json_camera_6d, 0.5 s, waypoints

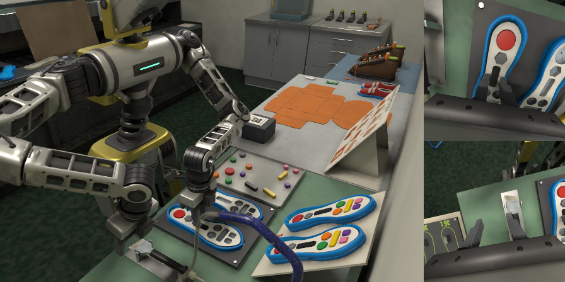R -194 237 754, -24 74 62, 55 -42 72, 50. L -35 226 923, 0 86 50, 55 -42 72, 22. Base. Camera 1512, -1 -86 -51
{"right": {"position": [-0.194, 0.237, 0.754], "rotation": [-0.801, -0.516, 0.304, 0.547, -0.425, 0.722], "gripper": 0.050}, "left": {"position": [-0.035, 0.226, 0.923], "rotation": [-0.836, -0.274, 0.476, 0.549, -0.423, 0.721], "gripper": 0.022}, "base": [0.000, 0.000, 0.000]}

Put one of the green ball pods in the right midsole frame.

{"right": {"position": [-0.194, 0.237, 0.754], "rotation": [-0.801, -0.515, 0.304, 0.547, -0.425, 0.722], "gripper": 0.050}, "left": {"position": [-0.010, 0.182, 0.965], "rotation": [-0.928, -0.181, 0.325, 0.372, -0.470, 0.800], "gripper": 0.039}, "base": [0.000, 0.000, 0.000]}
